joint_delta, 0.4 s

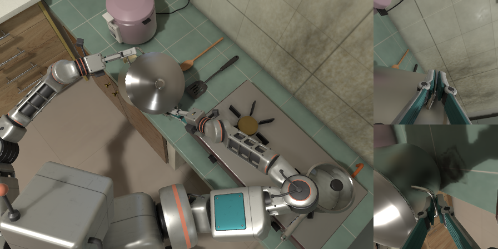R joints 46 117 -37 137 -56 13 63, 540 -357 107, 65 50 -57, -52 -25 -82, 7. L joints 114 1 -80 57 -53 32 -2, 757 -248 279, 21 -97 -15, -53 -24 81, 7. Torso joints 137. Camera 111 -254 1195, 31 -12 -94, -26 -96 4

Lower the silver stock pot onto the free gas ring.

R533504480505510515488493 L496502504502507500509493 T501
